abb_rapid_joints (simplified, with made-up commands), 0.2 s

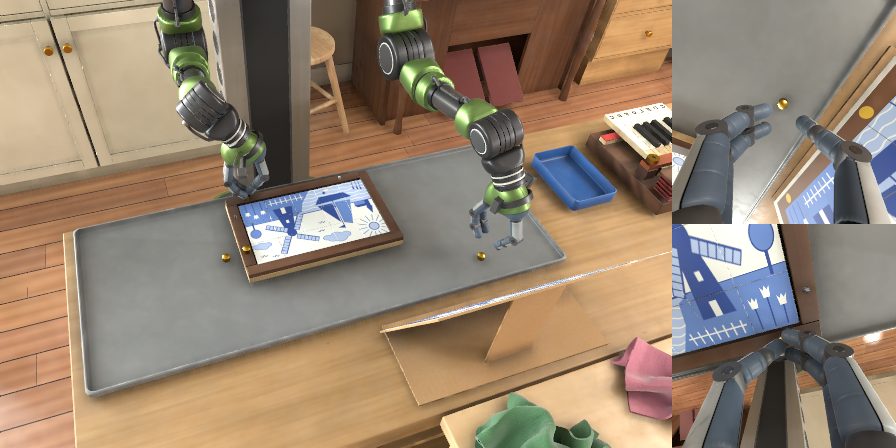R joints 3 -16 123 39 -99 106, 368 -169 825, -1 -2 -100, -18 -98 2, 0, tips 0 -7 145, 12 6 146, -12 7 146. L joints 3 24 78 -11 -67 -162, 667 266 839, -5 -2 -100, 94 33 -5, 26, tips 0 22 146, 12 -21 147, -12 -21 146. Torso joints 616. Base. Camera 1275 -333 1704, -63 26 -73, 35 94 4
T_ROB_R: MoveAbsJ [3.0,-15.6,122.5,39.2,-98.5,106.4], v10, fine, tool0;
T_ROB_R: g_MoveTo 0.0;
T_ROB_R: Set_thumb [0.0,-6.5,144.6];
T_ROB_R: Set_index [11.5,6.0,145.9];
T_ROB_R: Set_middle [-11.5,7.3,146.4];
T_ROB_L: MoveAbsJ [2.7,24.0,78.4,-11.0,-66.8,-162.1], v10, fine, tool0;
T_ROB_L: g_MoveTo 26.0;
T_ROB_L: Set_thumb [0.0,21.9,145.6];
T_ROB_L: Set_index [11.5,-21.2,146.6];
T_ROB_L: Set_middle [-11.5,-21.0,146.4];
Set_torso [615.8];
Set_base [0.0,0.0,0.0];

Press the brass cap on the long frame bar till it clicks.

T_ROB_R: MoveAbsJ [1.1,-15.4,123.6,37.1,-98.8,108.2], v50, fine, tool0;
T_ROB_R: g_MoveTo 17.4;
T_ROB_R: Set_thumb [0.0,-18.4,145.7];
T_ROB_R: Set_index [11.5,16.9,147.0];
T_ROB_R: Set_middle [-11.5,16.9,147.1];
T_ROB_L: MoveAbsJ [2.7,23.9,78.4,-11.0,-66.7,-162.1], v10, fine, tool0;
T_ROB_L: g_MoveTo 25.9;
T_ROB_L: Set_thumb [0.0,22.2,145.7];
T_ROB_L: Set_index [11.5,-21.1,146.9];
T_ROB_L: Set_middle [-11.5,-20.7,146.2];
Set_base [-0.2,0.1,0.0];
